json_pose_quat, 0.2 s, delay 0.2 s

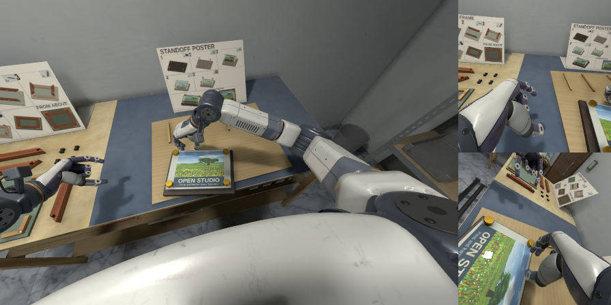R 502 40 97, 0 0 -100, 36 93 0, 38, tips 15 21 125, 24 73 126, 6 74 126, -10 40 66, -21 39 59. L 445 325 138, 21 -60 -77, -95 -32 -1, 37, tips 12 -10 124, 21 -88 126, 5 -36 72, -9 -34 63, -20 -35 59. Base. Head -15 56. Camera 118 -20 585, 54 -14 -83, -26 -97 0
{"right": {"position": [0.502, 0.040, 0.097], "rotation": [0.000, 0.185, 0.983, -0.001], "gripper": 0.038, "thumb": [0.015, 0.021, 0.125], "index": [0.024, 0.073, 0.126], "middle": [0.006, 0.074, 0.126], "ring": [-0.010, 0.040, 0.066], "little": [-0.021, 0.039, 0.059]}, "left": {"position": [0.445, 0.325, 0.138], "rotation": [0.193, 0.764, -0.549, 0.278], "gripper": 0.037, "thumb": [0.012, -0.010, 0.124], "index": [0.021, -0.088, 0.126], "middle": [0.005, -0.036, 0.072], "ring": [-0.009, -0.034, 0.063], "little": [-0.020, -0.035, 0.059]}, "base": [0.000, 0.000, 0.000], "head": [-0.262, 0.979]}

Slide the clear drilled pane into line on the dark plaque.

{"right": {"position": [0.515, 0.101, 0.079], "rotation": [0.000, 0.087, 0.996, 0.001], "gripper": 0.037, "ring": [-0.010, 0.041, 0.066]}, "left": {"position": [0.441, 0.389, 0.148], "rotation": [0.186, 0.787, -0.513, 0.288], "index": [0.022, -0.088, 0.126], "ring": [-0.009, -0.034, 0.064]}}
